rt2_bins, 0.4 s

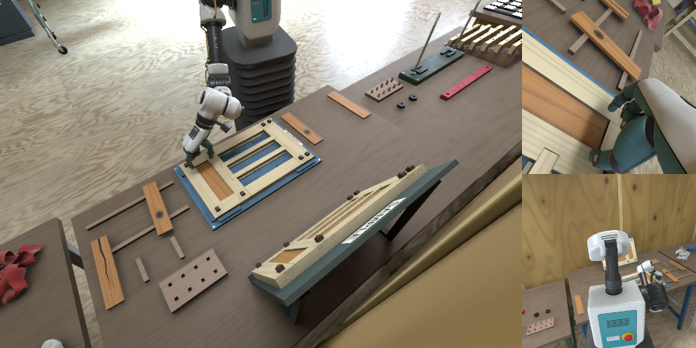R 530 -409 876, 0 1 -100, 29 -96 -1, 38, tips 16 11 124, 15 84 125, 6 44 67, -10 41 59, -22 41 53. Base. Camera 1184 -372 1560, -59 16 -79, 34 94 -6

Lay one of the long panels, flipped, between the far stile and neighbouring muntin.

0 131 73 136 128 128 118 153 128 128 128 128 128 128 128 128 132 128 128 131 129 127 131 128 128 128
